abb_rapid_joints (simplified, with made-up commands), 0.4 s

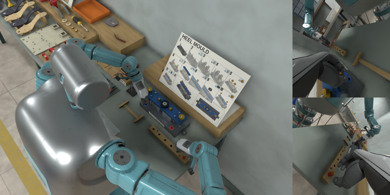R joints 88 76 -104 119 104 -40 -65, 398 -257 75, 21 0 -98, 1 100 0, 32, tips 15 24 124, 24 70 125, 7 70 126. L joints 78 44 -87 103 96 -51 -56, 457 98 75, 20 -4 -98, 23 97 1, 5, tips 15 -36 124, 24 -58 125, 6 -54 124. Torso joints 291. Base. Camera -103 -566 1176, 41 48 -78, 75 -66 -1
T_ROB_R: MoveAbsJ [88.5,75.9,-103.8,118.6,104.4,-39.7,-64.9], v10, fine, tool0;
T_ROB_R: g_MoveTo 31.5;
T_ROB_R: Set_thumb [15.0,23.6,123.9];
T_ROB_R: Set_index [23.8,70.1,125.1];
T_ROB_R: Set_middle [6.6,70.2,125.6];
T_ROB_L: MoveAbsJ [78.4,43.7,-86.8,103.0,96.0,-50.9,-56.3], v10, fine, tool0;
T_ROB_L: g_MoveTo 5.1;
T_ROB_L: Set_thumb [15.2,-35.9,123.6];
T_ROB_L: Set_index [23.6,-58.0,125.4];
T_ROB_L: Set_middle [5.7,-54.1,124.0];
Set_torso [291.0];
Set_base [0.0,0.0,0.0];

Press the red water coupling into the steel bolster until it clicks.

T_ROB_R: MoveAbsJ [88.5,75.9,-103.8,118.6,104.4,-39.8,-64.9], v10, fine, tool0;
T_ROB_R: g_MoveTo 31.6;
T_ROB_R: Set_thumb [15.1,23.3,124.0];
T_ROB_R: Set_index [23.7,70.3,125.2];
T_ROB_R: Set_middle [6.6,70.2,125.8];
T_ROB_L: MoveAbsJ [77.9,42.5,-86.7,100.3,96.5,-51.0,-58.1], v30, fine, tool0;
T_ROB_L: g_MoveTo 0.0;
T_ROB_L: Set_thumb [16.2,-51.9,117.6];
T_ROB_L: Set_index [21.4,-46.8,121.2];
T_ROB_L: Set_middle [5.7,-49.1,122.0];
